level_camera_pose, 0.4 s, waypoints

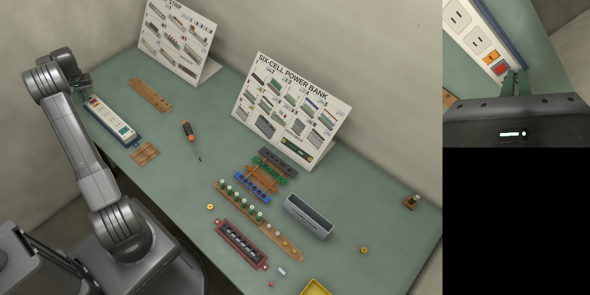R -584 1066 944, 0 100 0, -96 0 -26, 8. Base. Camera 1944, 1 84 54, 100 -1 0
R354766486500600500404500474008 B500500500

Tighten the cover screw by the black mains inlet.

R354767486500600500418501557000
